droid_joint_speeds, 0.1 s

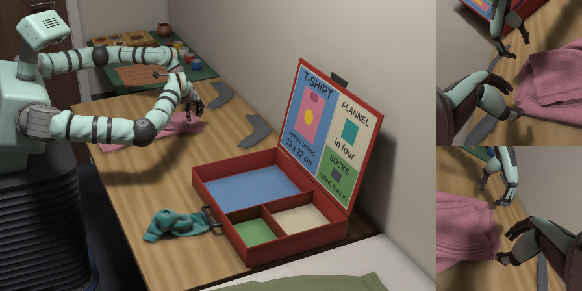R joints 88 42 -53 80 85 -79 46, 680 -65 850, 0 0 -100, 86 51 0, 38, tips 13 15 104, 17 65 105, 4 65 105. L joints 94 41 -61 63 110 -69 2, 699 68 842, 0 0 -100, -57 82 0, 40, tips 13 -13 104, 18 -65 105, 4 -66 105. Torso joints 120. Base. Camera 45 -1924 1882, 32 80 -51, 93 -38 -2

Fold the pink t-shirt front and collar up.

[-0.08, -0.08, 0.05, -0.15, 0.15, 0.15, -0.64, 0.53, 0.000, 0.000, 0.000, 0.000, 0.000, 0.000, 0.000, 0.000, 0.000, -0.05, -0.04, 0.00, -0.03, -0.05, 0.06, -0.05, 0.50, 0.000, 0.000, 0.000, 0.000, 0.000, 0.000, 0.000, 0.000, 0.000, 0.000, 0.000, 0.000, 0.00]
